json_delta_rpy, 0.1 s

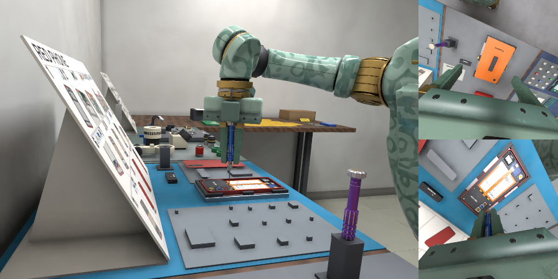R 528 -243 83, 0 0 -100, -80 60 0, 13. L 536 224 234, 0 0 -100, 0 100 0, 110. Base. Camera 807 268 221, -40 -90 -18, -91 40 5

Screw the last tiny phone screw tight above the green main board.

{"right": {"position": {"x": 10.1, "y": -17.5, "z": 1.6}, "rotation": {"roll": 0.1, "pitch": 0.1, "yaw": 6.0}, "grip": 0.00}}
